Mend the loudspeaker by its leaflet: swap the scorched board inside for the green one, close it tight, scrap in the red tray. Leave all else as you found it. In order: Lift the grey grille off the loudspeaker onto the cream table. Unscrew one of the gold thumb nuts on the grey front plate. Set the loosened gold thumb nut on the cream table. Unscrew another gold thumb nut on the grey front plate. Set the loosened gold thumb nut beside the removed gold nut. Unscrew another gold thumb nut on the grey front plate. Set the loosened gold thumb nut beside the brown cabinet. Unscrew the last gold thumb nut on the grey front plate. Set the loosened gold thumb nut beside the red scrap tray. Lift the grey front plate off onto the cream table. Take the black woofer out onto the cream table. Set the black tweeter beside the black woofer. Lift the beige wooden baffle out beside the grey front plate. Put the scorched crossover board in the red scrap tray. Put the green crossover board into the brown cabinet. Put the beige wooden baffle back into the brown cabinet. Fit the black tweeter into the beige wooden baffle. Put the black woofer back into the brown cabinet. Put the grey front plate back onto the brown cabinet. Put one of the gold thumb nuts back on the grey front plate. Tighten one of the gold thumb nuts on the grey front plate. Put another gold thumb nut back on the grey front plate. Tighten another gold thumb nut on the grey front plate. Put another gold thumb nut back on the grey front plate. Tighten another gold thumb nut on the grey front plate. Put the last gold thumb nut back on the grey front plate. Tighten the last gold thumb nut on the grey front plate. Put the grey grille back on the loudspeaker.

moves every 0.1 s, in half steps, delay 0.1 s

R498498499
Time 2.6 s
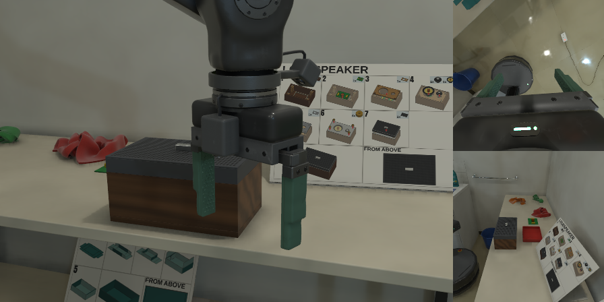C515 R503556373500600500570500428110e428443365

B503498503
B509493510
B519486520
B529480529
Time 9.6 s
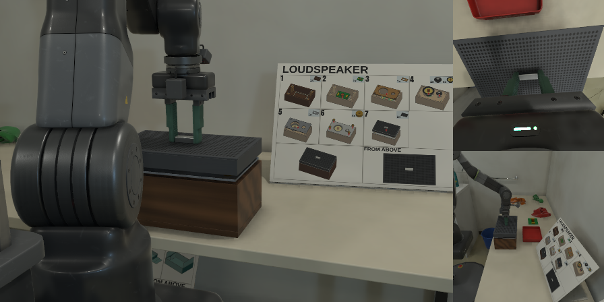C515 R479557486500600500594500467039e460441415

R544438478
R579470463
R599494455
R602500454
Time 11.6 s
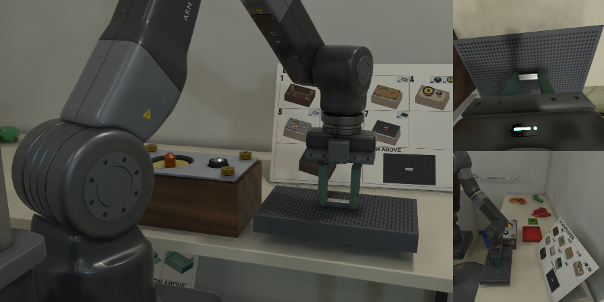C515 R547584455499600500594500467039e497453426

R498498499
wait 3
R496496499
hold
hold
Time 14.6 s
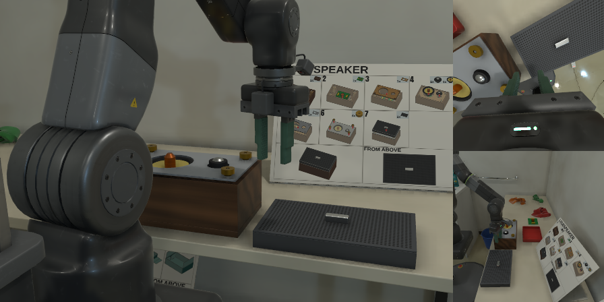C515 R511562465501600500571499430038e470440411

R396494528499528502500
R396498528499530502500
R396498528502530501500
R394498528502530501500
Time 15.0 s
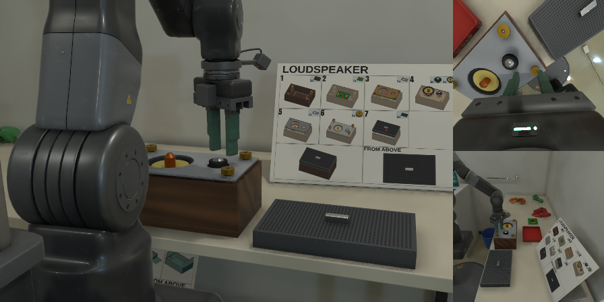C515 R489561471501600500554499416038e462439409

R394498528501530503500
R396498528499530502500
R396498528499530502500
R399498527501528503500
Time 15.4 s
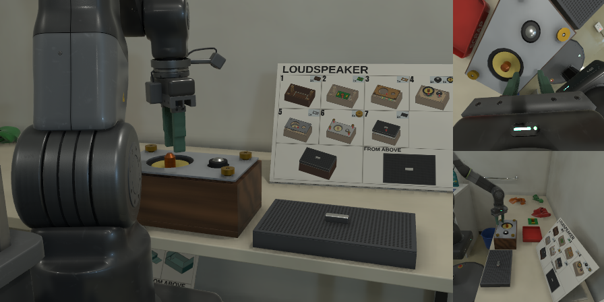C515 R467561477501600499534499406038e456440410

R406498525501526503500
R427500520502520501500
R450500516500514500500
R476500508499508502500
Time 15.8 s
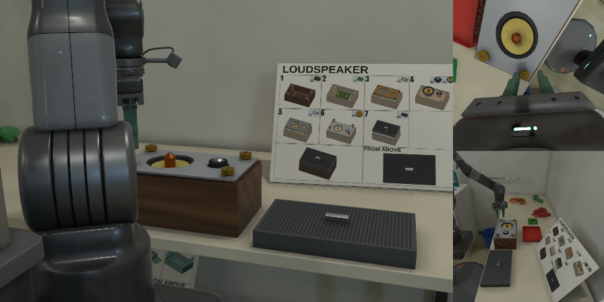C515 R452561481501600500520500402038e451440412

R492500504
R500500500
hold
hold
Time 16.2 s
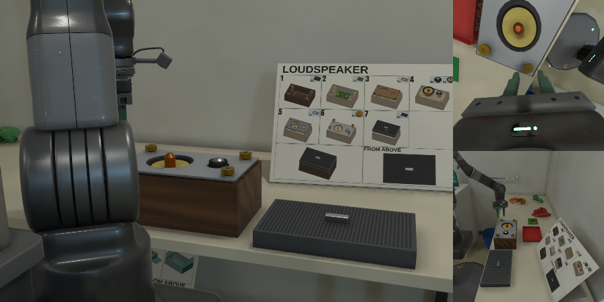C515 R450561482500600500518500402038e451441413

hold
R503500499
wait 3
R501514496
R503528497
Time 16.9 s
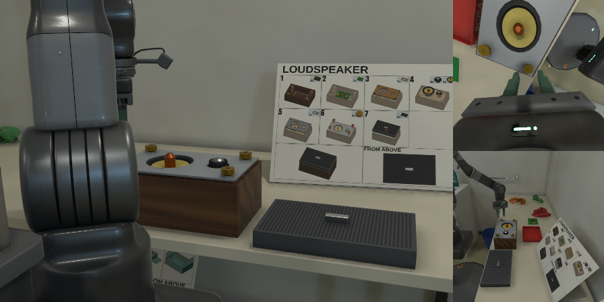C515 R450562481500600500518500402038e451441414

R503532499
R501528498
R501524498502500501500
R501518498
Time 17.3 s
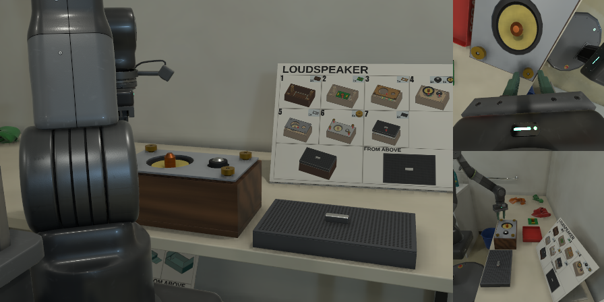C515 R450568481500600499518499402038e450442418

R501508498
R500502500
hold
R501500498500500500462
hold
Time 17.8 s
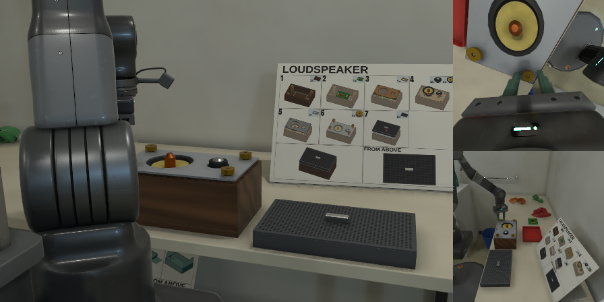C515 R450570481500600500518500402038e449443419

hold
hold
hold
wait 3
R501498498500454500500
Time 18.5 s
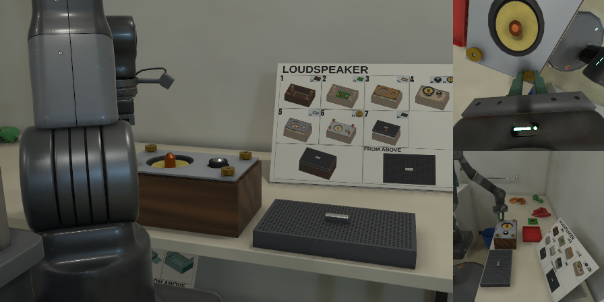C515 R450570481500600500518500402023e449443419

R501498498500408500500
R501498498500390500500
R501498498500390500500
R501498498500390500500
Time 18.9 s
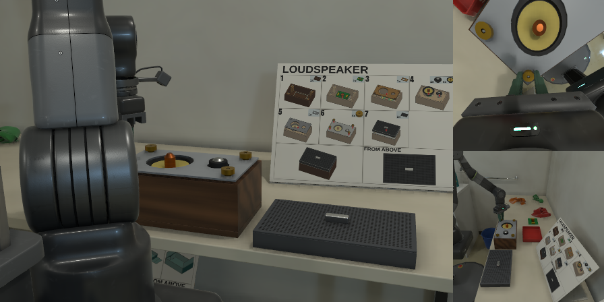C515 R450570481500600500573500432023e449443419

R501498498500390500500
R501498498500388500500
R501498498500388500500
R501498498500390500500
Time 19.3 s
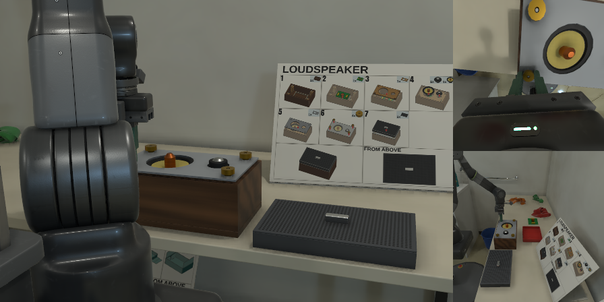C515 R450570481500600500600500507023e449443419

R501500498500390500500
R501500498500388500500
R501500498500388500500
R501500498500390500500
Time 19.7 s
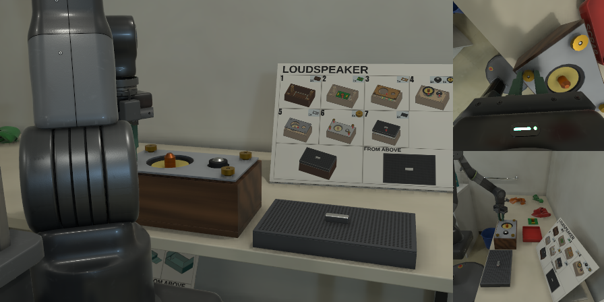C515 R450570481500600500563500578023e449443419

R501500498500390500500
R501500498500390500500
R501500498500390500500
R501500498500388500500
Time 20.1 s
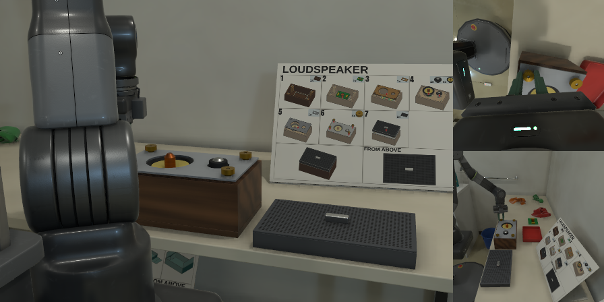C515 R450570481500600500476500597023e449443419

R501500498500388500500
R501500498500390500500
R501500498500390500500
R501500498500388500500
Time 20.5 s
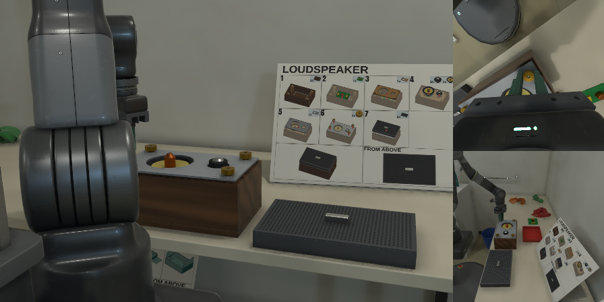C515 R450570481500600500418500557023e449443419

R501500498500396500514
R501500498500434500511
hold
hold
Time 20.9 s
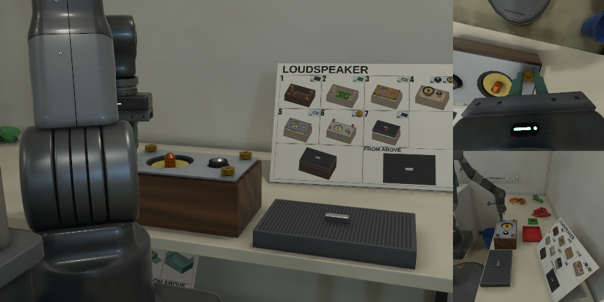C515 R450570481500600500400500501031e449443419

hold
hold
R500498500500508500500
R500498500500546500500
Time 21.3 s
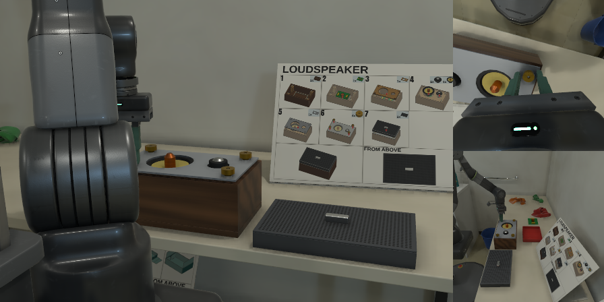C515 R450570481500600500400500502034e449443419

R501500498500586500500
R501500498500606500500
R501500498500610500500
R501498498500612500500
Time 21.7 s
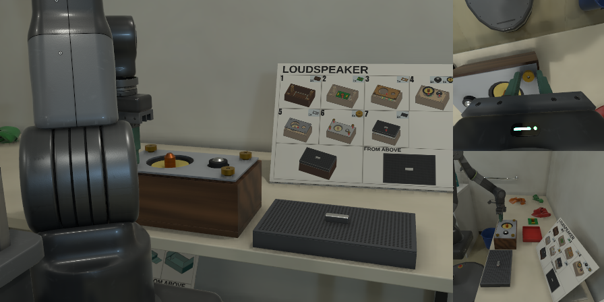C515 R450570481500600500420500560034e449443419

R501498498500612500500
R501498498500610500500
R500500500500610500500
R502500501500610500500
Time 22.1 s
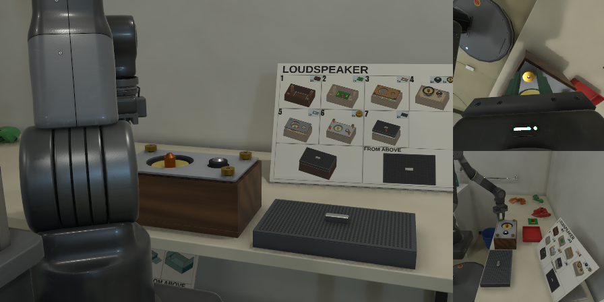C515 R450570481500600500500500600034e449443419

R503500499500610500500
R501498498500612500500
R501498498500612500500
R501500498500610500500
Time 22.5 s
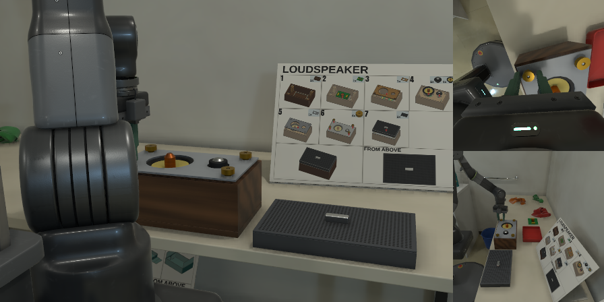C515 R450570481500600500573500568034e449443419

R501500498500610500500
R500500500500610500500
R500498500500612500500
R501498498500612500500
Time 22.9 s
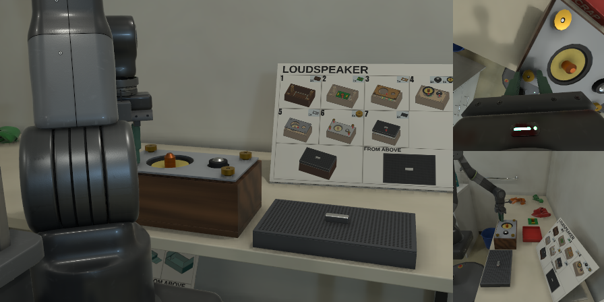C515 R450570482500600500600500503034e449443419

R501498498500610500500
R501500498500610500500
R501500498500610500500
R501500498500612500500
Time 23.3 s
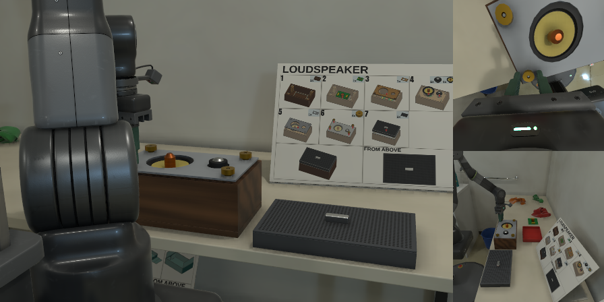C515 R450570481500600500570500429034e449443419

R501500498500612500500
R501498498502610501500
R501498498502610501500
R501498498500610500500
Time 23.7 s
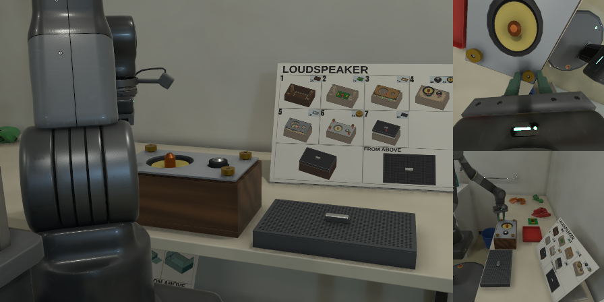C515 R450570481500600500485500401034e449443419

R500500500500612500500
R500500500500612500500
R501500498500604500500
R501498498500564500500
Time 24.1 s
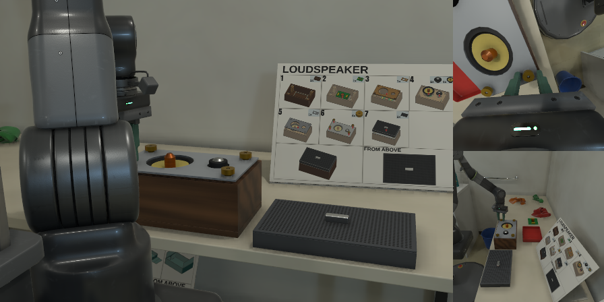C515 R450570481500600500418500442034e449443419

R501498498500524500500
hold
R501500498500500500466
hold
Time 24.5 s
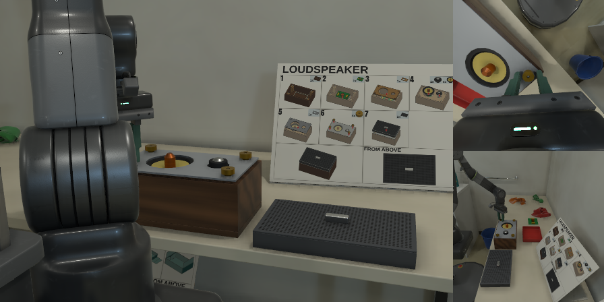C515 R450570481500600500413500451034e449443419

hold
hold
hold
hold
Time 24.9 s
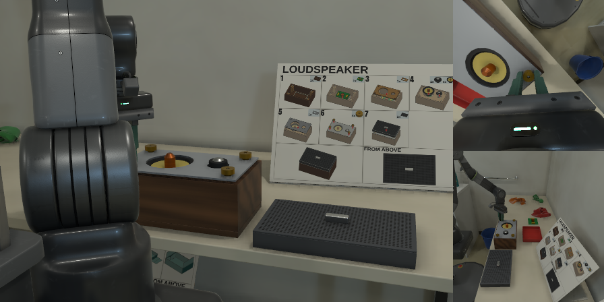C515 R450570481500600500413500451023e449443419

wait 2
R501500498500454500500
R501500498500408500500
R501500498500390500500
R501500498500390500500
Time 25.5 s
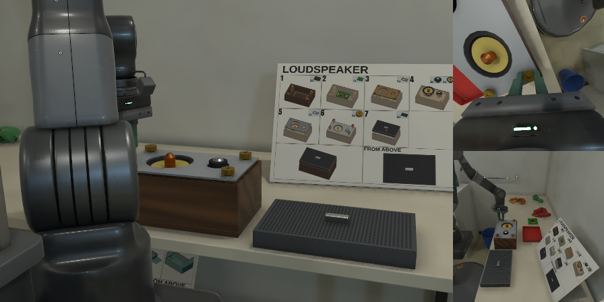C515 R450570481500600500459500409023e449443419

R501500498500390500500
R501500498500388500500
R501500498500388500500
R501500498500390500500
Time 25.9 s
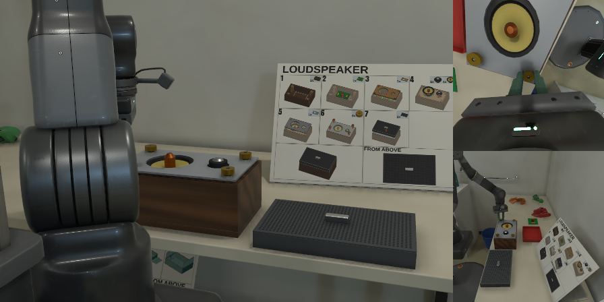C515 R450570481500600500539500408023e449443419

R501500498500390500500
R501500498500388500500
R501500498500388500500
R501500498500390500500
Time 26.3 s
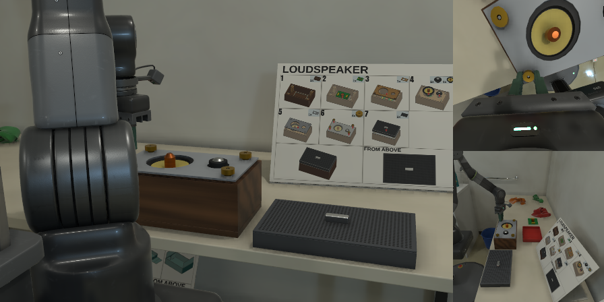C515 R450570481500600500590500457023e449443419

R501500498500390500500
R501500498500388500500
R501500498500388500500
R501500498500390500500
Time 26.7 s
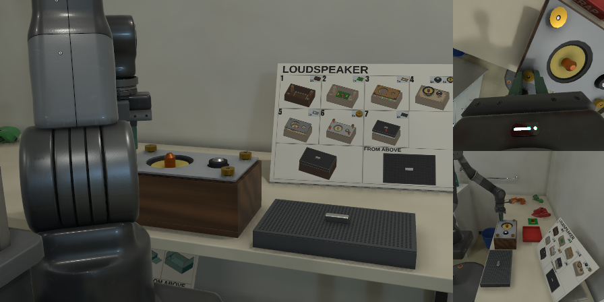C515 R450570481500600501593500537023e449442419

R501500498500390500500
R501500498500388500500
R501500498500388500500
R501500498500390500500
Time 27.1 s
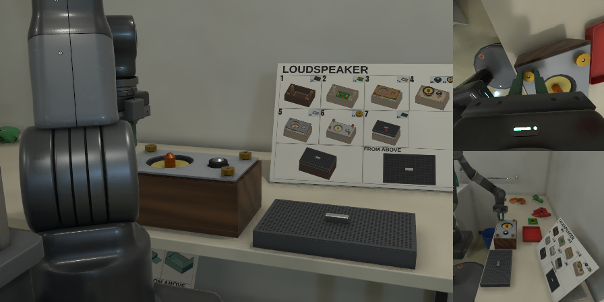C515 R450570481500600500536500593023e449442419

R501500498500390500500
R501500498500388500500
R501500498500388500500
R501500498500390500500
